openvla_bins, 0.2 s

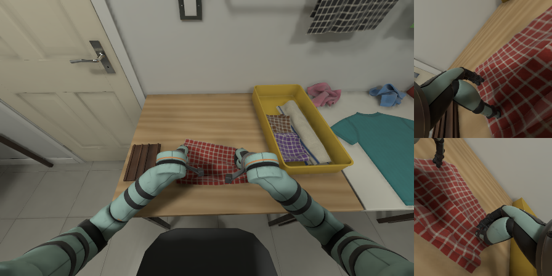R 116 102 560, 0 60 80, -5 -80 59, 0, tips 14 37 102, 18 47 105, 4 47 104. L -86 93 598, 0 57 82, 3 82 -57, 70, tips 13 0 105, 18 -83 106, 3 -84 106. Base. Head 0 46. Camera 551, 0 -59 -80

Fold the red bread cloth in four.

128 128 128 128 128 128 0 128 128 128 128 128 128 128 128 128 128 130 126 128 128 128 110 129 111 125 127 139 129 128 134 128 128 128 128 128 128
